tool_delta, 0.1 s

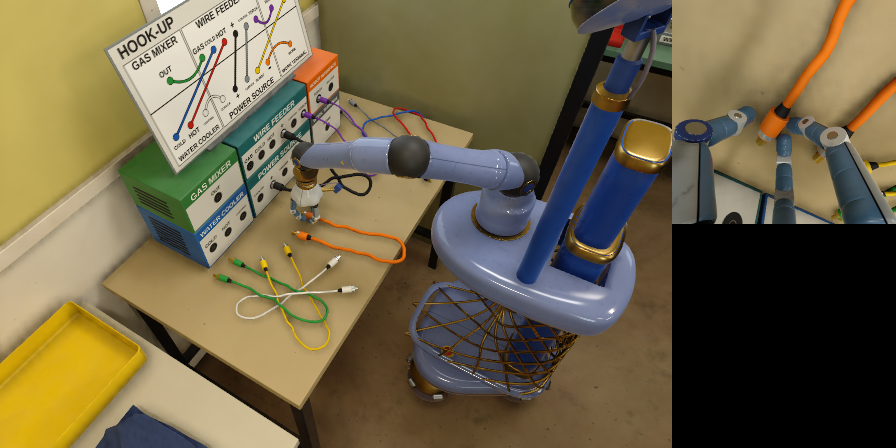R -130 1087 949, -6 100 3, -37 0 -93, 29, tips 0 -43 147, 11 5 148, -10 6 147. Base. Camera 1911, -3 76 64, 100 4 0

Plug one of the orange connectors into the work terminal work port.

R500499500500500501499t500500500i499500499m500500500 B500500500
